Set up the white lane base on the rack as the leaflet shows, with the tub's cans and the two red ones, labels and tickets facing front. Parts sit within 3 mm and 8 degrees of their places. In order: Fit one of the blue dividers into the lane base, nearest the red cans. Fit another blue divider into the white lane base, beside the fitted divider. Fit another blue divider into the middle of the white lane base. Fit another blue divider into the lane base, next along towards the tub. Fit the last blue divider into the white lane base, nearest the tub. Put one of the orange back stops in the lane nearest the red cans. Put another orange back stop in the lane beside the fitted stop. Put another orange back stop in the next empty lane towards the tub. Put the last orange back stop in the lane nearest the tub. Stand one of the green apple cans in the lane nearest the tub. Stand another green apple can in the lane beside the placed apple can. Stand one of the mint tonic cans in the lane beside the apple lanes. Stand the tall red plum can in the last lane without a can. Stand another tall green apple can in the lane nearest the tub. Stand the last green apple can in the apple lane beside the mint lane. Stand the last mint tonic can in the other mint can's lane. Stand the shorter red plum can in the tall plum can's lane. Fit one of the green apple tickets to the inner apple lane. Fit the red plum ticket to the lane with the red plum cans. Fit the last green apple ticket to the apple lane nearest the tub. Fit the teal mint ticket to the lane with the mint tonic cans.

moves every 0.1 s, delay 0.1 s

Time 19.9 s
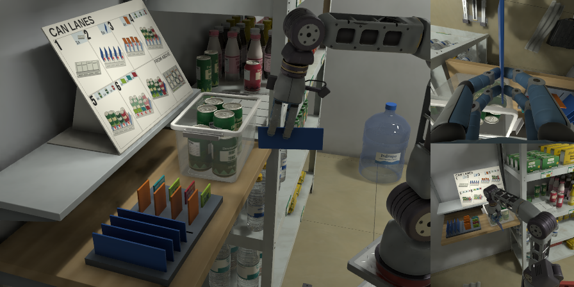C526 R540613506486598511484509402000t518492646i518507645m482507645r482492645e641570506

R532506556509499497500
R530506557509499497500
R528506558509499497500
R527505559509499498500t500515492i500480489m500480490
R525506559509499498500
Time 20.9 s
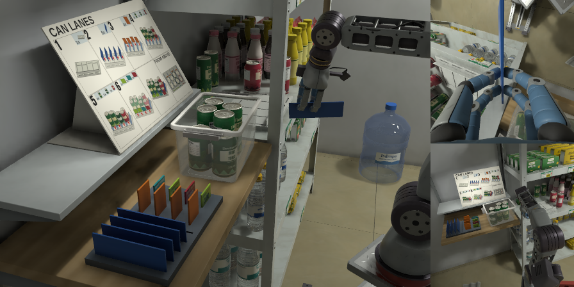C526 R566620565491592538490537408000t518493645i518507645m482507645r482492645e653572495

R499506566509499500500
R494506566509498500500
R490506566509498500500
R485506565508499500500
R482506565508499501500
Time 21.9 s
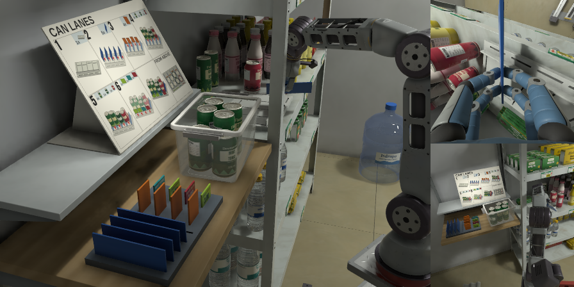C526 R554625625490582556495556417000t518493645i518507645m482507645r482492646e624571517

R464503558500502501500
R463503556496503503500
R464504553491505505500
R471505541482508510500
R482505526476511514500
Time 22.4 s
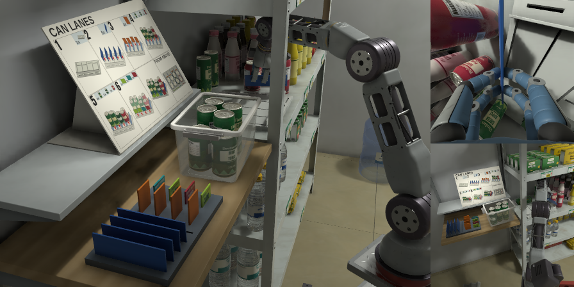C526 R537626653490586550488549413000t518493645i518507645m482507645r482492646e603582545

R493501511477510514500
R499500502482507511500
R501498499490503507500
R501500499
hold
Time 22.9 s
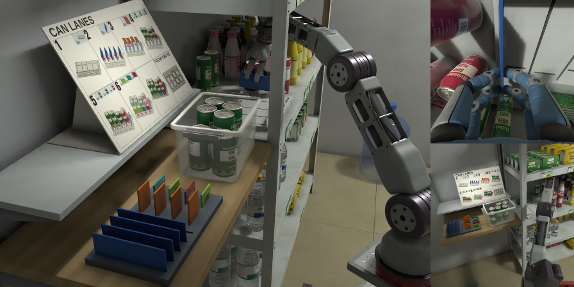C526 R534628656478594524470517406000t518493645i518507645m482507645r482492646e596597565

hold
hold
R500500498502501500500
R500501497504502499500
R500502496
R500504499
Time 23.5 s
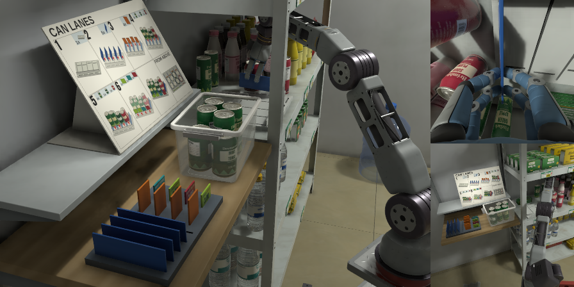C526 R534628655479594528469520407000t518493645i518507645m482507645r482492646e597594561

R500505500
R500506500
R501506500
R501505500
R503504500499500500500
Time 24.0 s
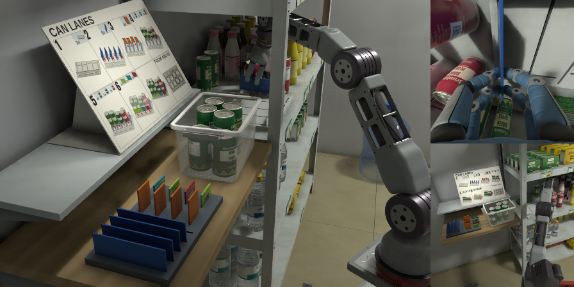C526 R534630655479594528469521407000t518493645i518507645m482507645r482492646e598593561

R506502501498500501500
R508501503494500502500
R508501504490499503500
R508503505488499504500t500516491i500481490m500481490
R508503505489500503500
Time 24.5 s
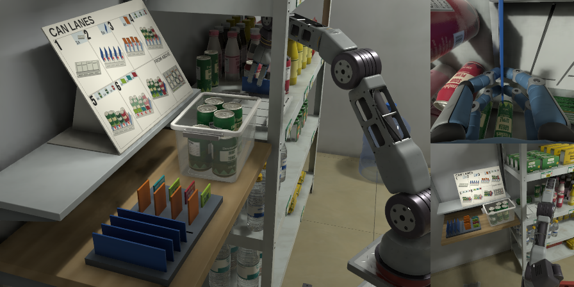C526 R537631656476595519469511405000t518493645i518507645m482507645r482492646e598597567

R504506504494501500500
R501510503500503495500
R499509501507504493500
R498506501511505492500
R499505500512505493500
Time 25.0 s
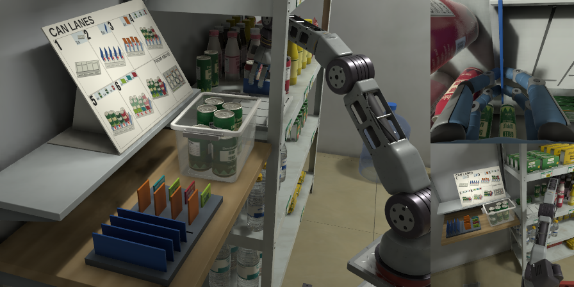C526 R538634657479596516466508406000t518493645i518507645m482507645r482492646e596599569

R498505500512505493500
R499503500508503495500
hold
Ri500482492m500482492r500523487
hold
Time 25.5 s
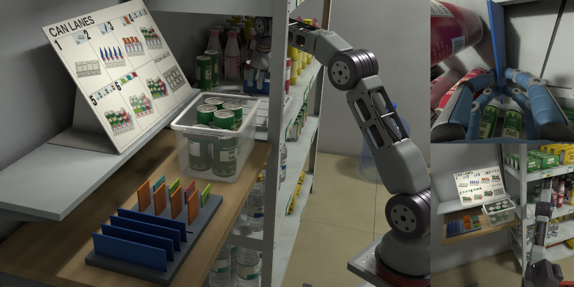C526 R538635658489594531462525411000t518492645i518506645m482506644r482492646e596594562

hold
Rt500509496i500491496m500491496r500512494
Rt500499500i500499500m500499500r500500501
Ri500501500m500501500r500499500
hold
Rt500500499i500501500m500501500r500500499
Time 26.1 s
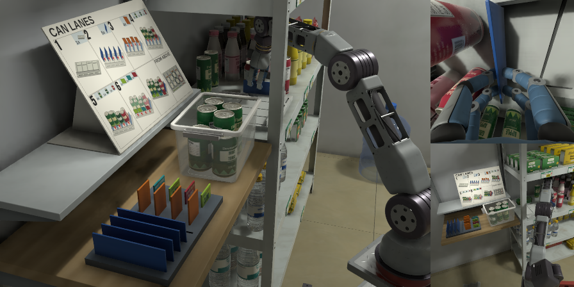C526 R538635658489594531462525411001t518490646i518507645m482507645r482490647e596594562

R500501500501500500500i500501500m500501500
Rt500497500i500503500m500503500r500498500
Rm500503500
Rt500498500
Ri500502501m500502501r500498500
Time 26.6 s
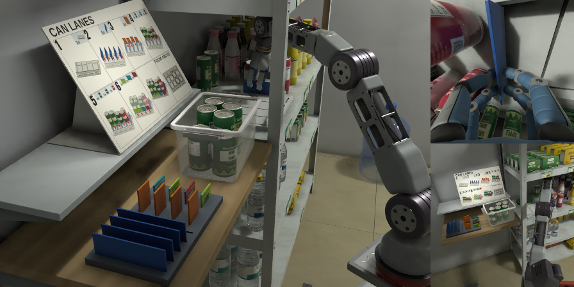C526 R538636658489594532462526411006t518488646i518510645m482510645r482488646e596594561

R501495500t500499500i500503501m500503501r500498500
R503487499t500499501i500503501m500503501
R504482498503500499500i500503501m500503501
R505484496508499498500r500499500
R508487489514499498500t500499500
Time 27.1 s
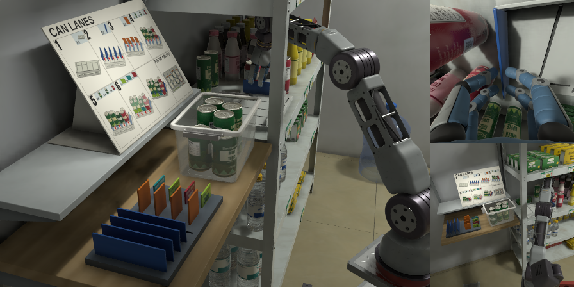C526 R539631658490593534463528412012t518486647i518514646m482514646r482486646e596593561

R515489479519498498500
R519488468522496499500
R523490456518495500500
R525491445511496500500
R526493439503497500500
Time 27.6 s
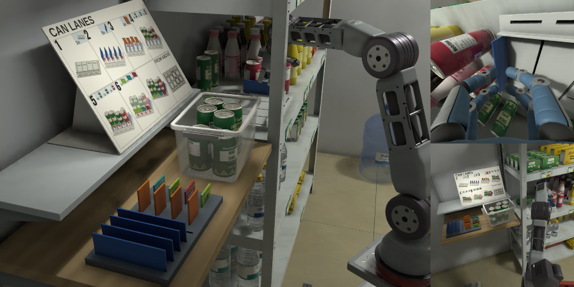C526 R548624640489578561469556423013t518485646i518514646m482514646r482485646e615574529

R525493437499497500500
R523493437496498500500
R521493436494498500500
R518493436493498500500
R516492436493498500500
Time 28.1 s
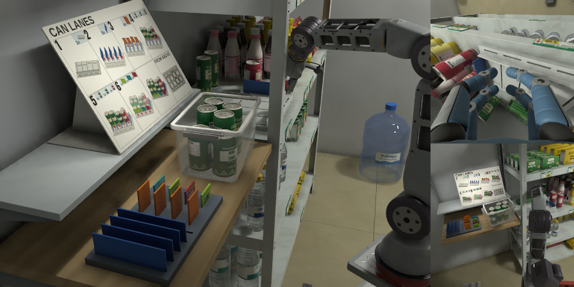C526 R558621612486580558471553420013t518485646i518514646m482514646r482485646e630570510

R511491435492499500500
R508491434491499500500
R503491434490499500500
R499491434490498500500
R493491435490498501500
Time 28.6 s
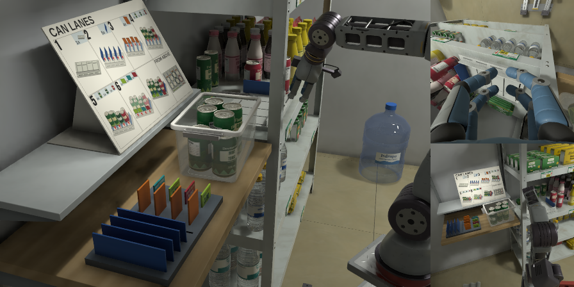C526 R562617575483587546473541413013t518485646i518514646m482514646r482485646e650572495

R488490435489499501500
R482490436489499501500
R477491437490499501500
R474491437491499502500
R472491438491499502500
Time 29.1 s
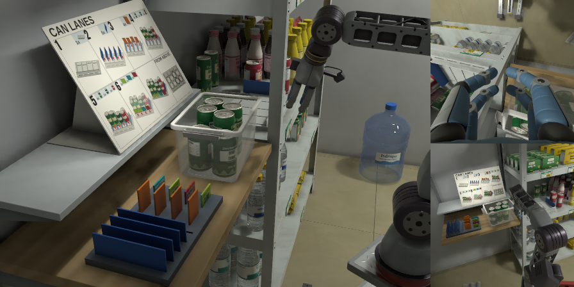C526 R553613543480593532473526407013t518485646i518514646m482514646r482485646e655572500

R470491439490499502500
R469492440490499502500
R468492440491499502500
R467492440491499502500
R465492441491499502500
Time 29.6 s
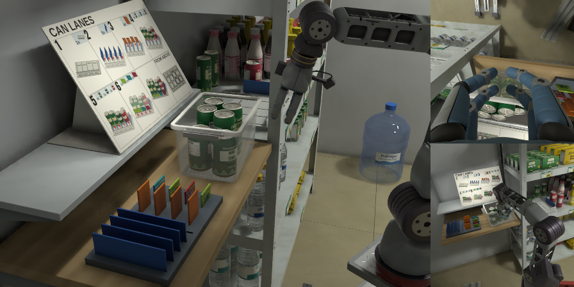C526 R539609517476595520474514405013t518485646i518514646m482514646r482485646e647571506

R464493442491500502500
R463495442492500502500
R461497443492500502500
R457500446492500501500
R454502449491500501500
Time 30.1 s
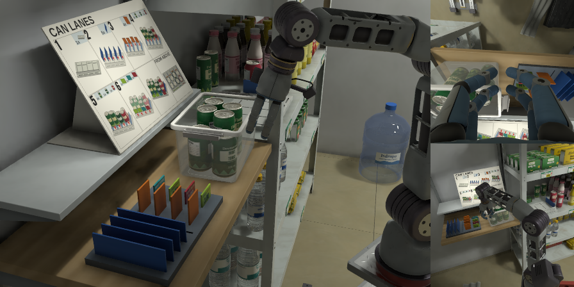C526 R519606486473596507473499404013t518485646i518514646m482514646r482485646e624570503

R451505451491500501500
R450507453492500502500
R448511455492500502500
R449514458492500502500
R448518460491501501500
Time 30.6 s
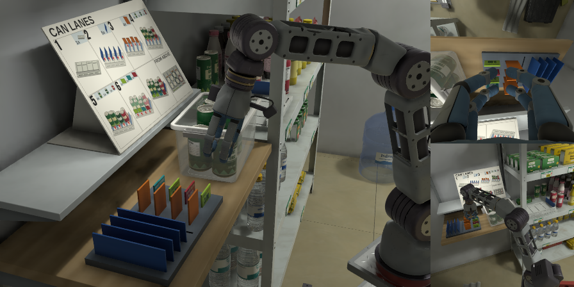C526 R497609465471596495473487405013t518485646i518514646m482514646r482485646e603575496

R449522461491501501500
R452528464492501501500
R456532466492501501500
R465531473493501500500
R477525481495500500500
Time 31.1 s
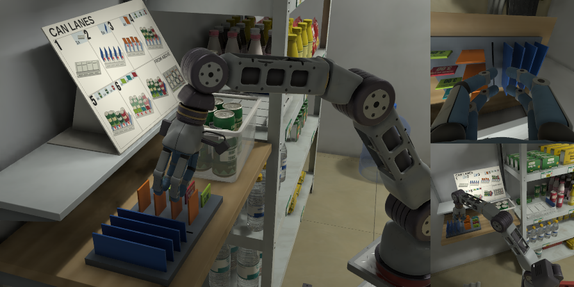C526 R473622446470594483471474408013t518485646i518514646m482514646r482485646e579587487

R489515490
R496507496499500500500
hold
hold
hold
R499504501
